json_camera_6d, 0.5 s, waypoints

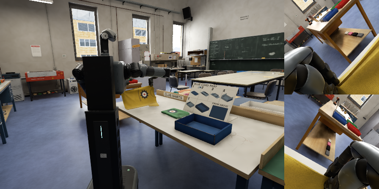R 101 -111 1850, -8 92 38, -45 -37 81, 0, tips 16 36 124, 24 52 125, 6 54 126, -13 48 121. L -219 -42 1663, -6 92 39, 34 39 -86, 0, tips 13 -37 123, 24 -50 125, 6 -52 125, -13 -48 121. Base. Camera 1292, -2 -98 -22
{"right": {"position": [0.101, -0.111, 1.850], "rotation": [-0.889, 0.102, -0.447, -0.450, -0.374, 0.811], "gripper": 0.000, "thumb": [0.016, 0.036, 0.124], "index": [0.024, 0.052, 0.125], "middle": [0.006, 0.054, 0.126], "ring": [-0.013, 0.048, 0.121]}, "left": {"position": [-0.219, -0.042, 1.663], "rotation": [0.937, -0.082, 0.338, 0.343, 0.387, -0.856], "gripper": 0.000, "thumb": [0.013, -0.037, 0.123], "index": [0.024, -0.050, 0.125], "middle": [0.006, -0.052, 0.125], "ring": [-0.013, -0.048, 0.121]}, "base": [0.000, 0.000, 0.000]}

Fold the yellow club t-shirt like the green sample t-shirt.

{"right": {"position": [0.087, -0.146, 1.856], "rotation": [-0.930, 0.085, -0.359, -0.355, -0.467, 0.810], "gripper": 0.000, "thumb": [0.023, 0.078, 0.102], "index": [0.022, 0.027, 0.113], "middle": [0.006, 0.039, 0.118], "ring": [-0.013, 0.047, 0.121]}, "left": {"position": [-0.254, -0.088, 1.704], "rotation": [0.963, -0.066, 0.261, 0.260, 0.482, -0.837], "gripper": 0.000, "thumb": [0.022, -0.075, 0.102], "index": [0.022, -0.026, 0.112], "middle": [0.006, -0.039, 0.118], "ring": [-0.013, -0.048, 0.121]}, "base": [0.000, 0.000, 0.000]}
